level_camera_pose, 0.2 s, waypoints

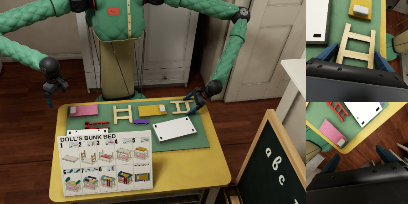R -444 1128 1125, 0 100 0, -36 0 -93, 110. L 258 1336 1293, -71 70 -8, -11 0 99, 110. Base. Camera 1360, 3 71 70, 100 -4 0
R389782531500600500464500407110 L565834573429570492489500599110 B500500500

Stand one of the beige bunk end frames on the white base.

L565834573429570492489500599092
